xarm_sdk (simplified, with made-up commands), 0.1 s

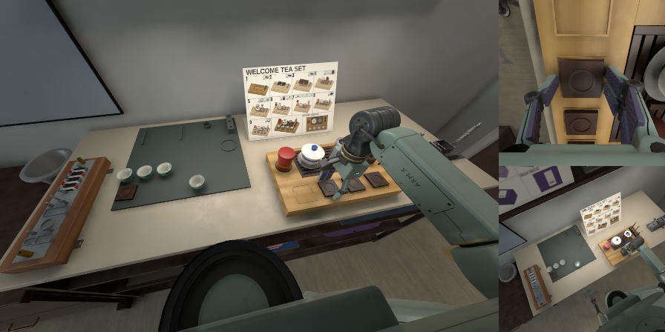R 480 -340 62, 0 0 -100, 100 1 0, 67. Base. Head -11 50. Camera 232 -15 528, 63 -12 -77, -19 -98 0
arm.set_servo_cartesian([479.7, -340.2, 61.9, 179.8, 0.2, 90.6])
arm.set_gripper_position(477)
base.move(0.0, 0.0, 0.0)
head.move(-11.0, 50.1)

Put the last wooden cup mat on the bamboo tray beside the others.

arm.set_servo_cartesian([479.9, -339.2, 74.9, 179.8, 0.2, 90.6])
base.move(0.1, 0.0, 0.0)
